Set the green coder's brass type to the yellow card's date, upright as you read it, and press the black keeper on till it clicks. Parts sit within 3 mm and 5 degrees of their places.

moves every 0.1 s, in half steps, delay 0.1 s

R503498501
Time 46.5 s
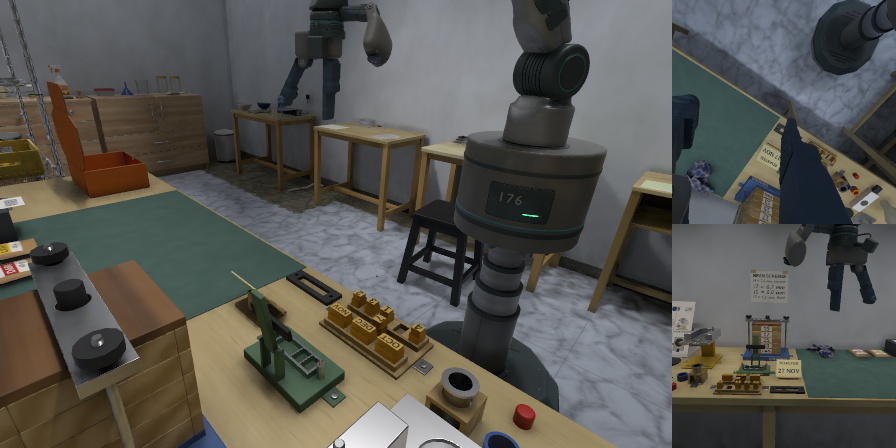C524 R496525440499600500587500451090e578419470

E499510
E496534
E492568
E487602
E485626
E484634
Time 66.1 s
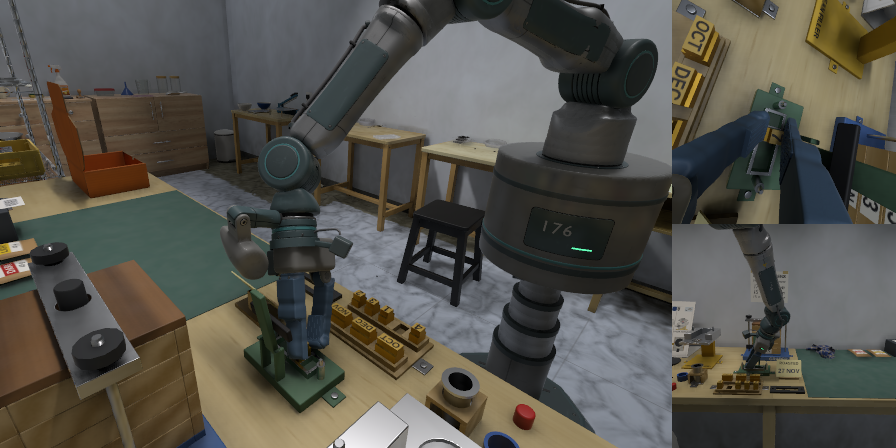C524 R490590344507585448431466435020e550470407

hold
hold
hold
R504496501500500500500
R503490500
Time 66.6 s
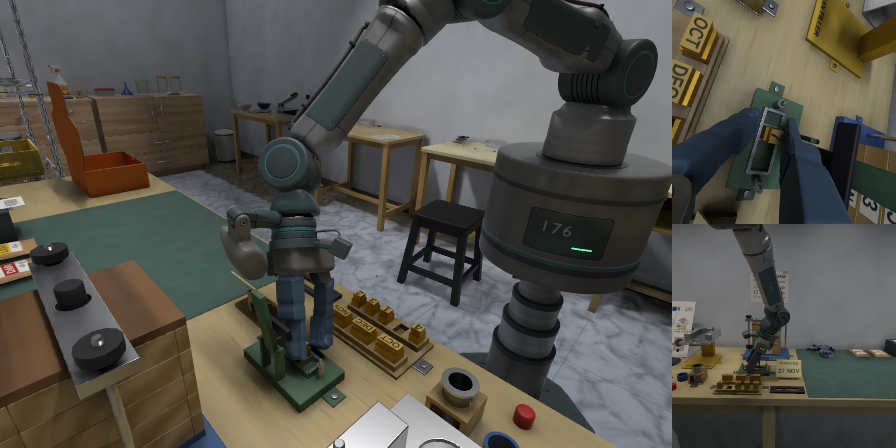C524 R490590344507585448432466435030e550470407

R503478500
R507464511
R517452527
R531460551502500501500
R541482573503500503500
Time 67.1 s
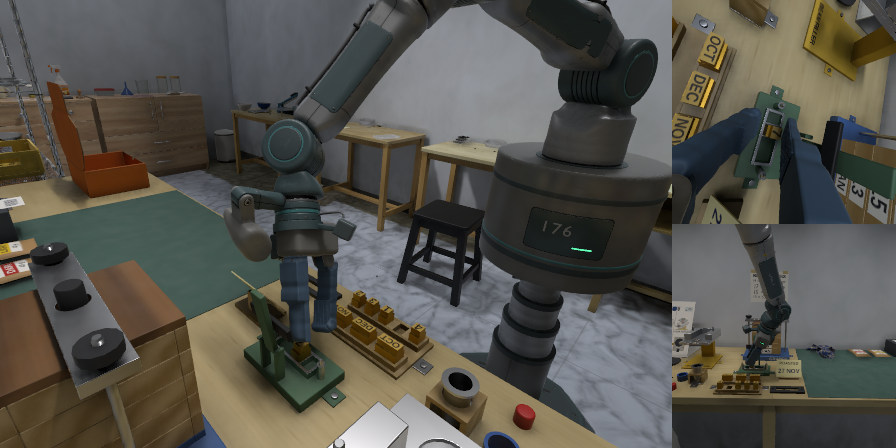C524 R494582351506586449432466435030e552461410

R548504583504500501500
R548512583504500501500
R539514566
R526518541
R513516519
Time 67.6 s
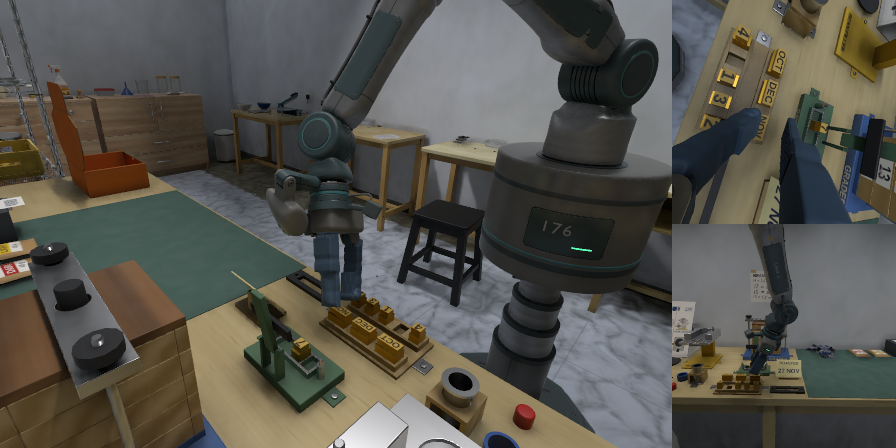C524 R502585366505587450432466435030e553453417

R505510507
R503500503
hold
hold
hold
R502506501502500501500
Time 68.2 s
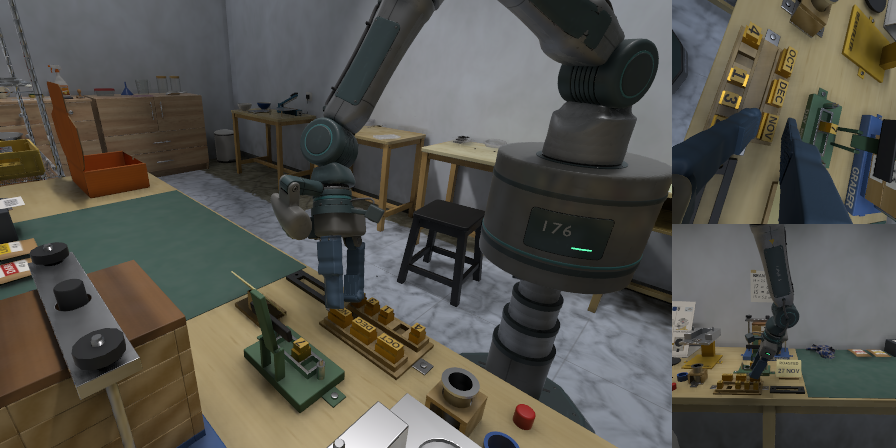C524 R502587367505587451432467435030e553453418

R502516501
R502522501
R502520501
R504516501
R504508501
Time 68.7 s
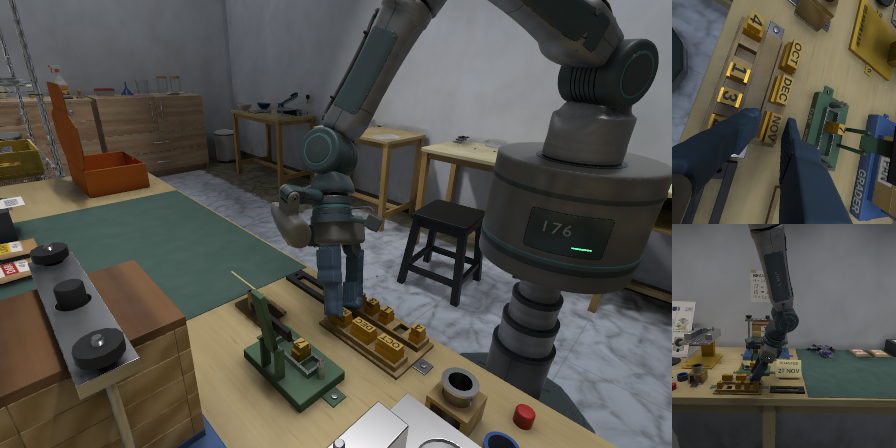C524 R502592367505587451432467434030e551457417

R503502500
hold
R502498501500500500470
hold
hold
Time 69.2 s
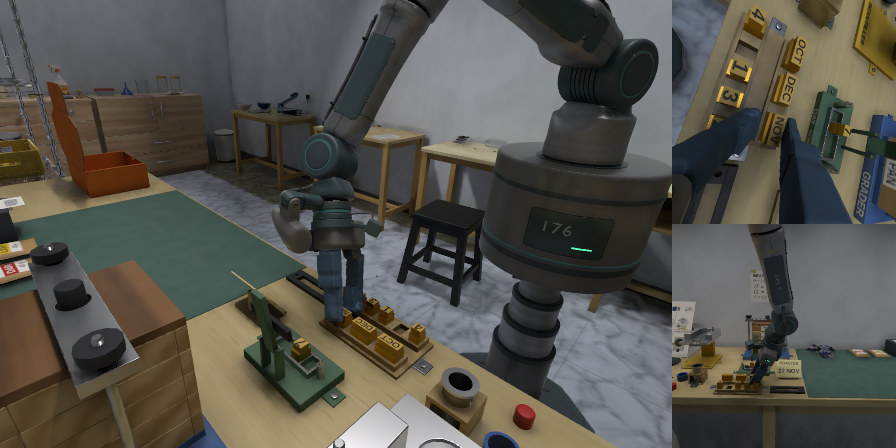C524 R502593367505587451432468434024e551458417

hold
hold
hold
R501480498
R500462497
